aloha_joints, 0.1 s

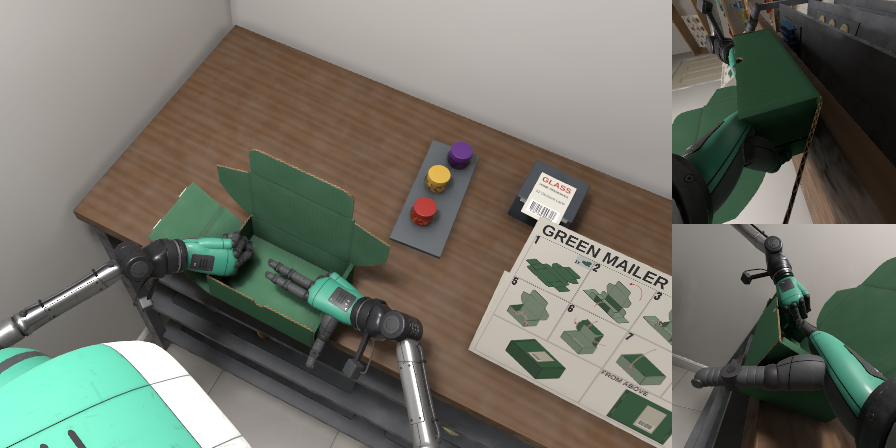R joints 34 23 -41 86 88 -55 -62, 473 39 13, 5 44 -90, 12 89 44, 96, tips 102 -12 81, 27 146 94, 4 156 99, -9 27 88, -18 31 81. L joints 2 49 -15 111 75 -27 -102, 521 211 42, 86 2 -50, -3 100 -1, 0, tips 12 -38 124, 25 -49 125, 7 -51 124, -10 -43 56, -22 -41 51. Torso joints 270. Base. Camera 39 -180 1124, 48 19 -85, 45 -89 5
[0.039, 0.863, -0.269, 1.943, 1.303, -0.464, -1.774, 0.00, 0.012, -0.038, 0.124, 0.025, -0.049, 0.125, 0.007, -0.051, 0.124, -0.010, -0.043, 0.056, -0.022, -0.041, 0.051, 0.597, 0.404, -0.721, 1.505, 1.537, -0.963, -1.083, 1.00, 0.102, -0.012, 0.081, 0.027, 0.146, 0.094, 0.004, 0.156, 0.099, -0.009, 0.027, 0.088, -0.018, 0.031, 0.081, 0.270, 0.000, 0.000, 0.000]

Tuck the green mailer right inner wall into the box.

[0.027, 0.855, -0.284, 1.913, 1.371, -0.417, -1.893, 0.00, 0.019, -0.067, 0.110, 0.019, -0.034, 0.118, 0.005, -0.041, 0.118, -0.011, -0.043, 0.056, -0.022, -0.041, 0.051, 0.625, 0.416, -0.755, 1.519, 1.463, -0.966, -0.993, 1.00, 0.101, -0.011, 0.083, 0.027, 0.146, 0.094, 0.004, 0.157, 0.098, -0.009, 0.024, 0.080, -0.015, 0.028, 0.074, 0.270, 0.000, 0.000, 0.000]
